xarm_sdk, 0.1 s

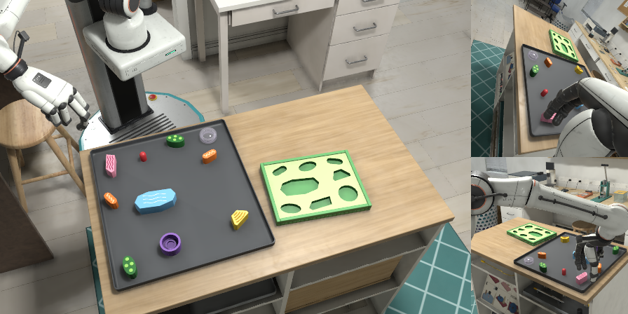R 423 -394 1007, -2 0 -100, 81 59 -1, 75, tips 22 17 177, 33 114 178, 9 113 178, -14 57 94, -30 55 85. Base. Camera 1474 -596 2040, -48 38 -79, 62 79 0
arm.set_servo_cartesian([422.6, -393.5, 1006.9, -179.2, -0.7, 126.1])
arm.set_gripper_position(467)
arm.move_thumb(21.6, 17.1, 176.7)
arm.move_index(33.4, 113.9, 178.1)
arm.move_middle(8.5, 112.6, 178.0)
arm.move_ring(-14.2, 56.6, 93.8)
arm.move_little(-30.3, 54.9, 85.1)
base.move(0.0, 0.0, 0.0)

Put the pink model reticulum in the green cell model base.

arm.set_servo_cartesian([477.8, -383.7, 981.0, -179.8, -0.4, 136.6])
arm.set_gripper_position(350)
arm.move_thumb(21.6, 27.1, 176.7)
arm.move_index(33.4, 101.9, 178.1)
arm.move_middle(8.5, 100.6, 178.0)
arm.move_ring(-14.3, 56.7, 93.8)
arm.move_little(-29.8, 55.0, 84.8)
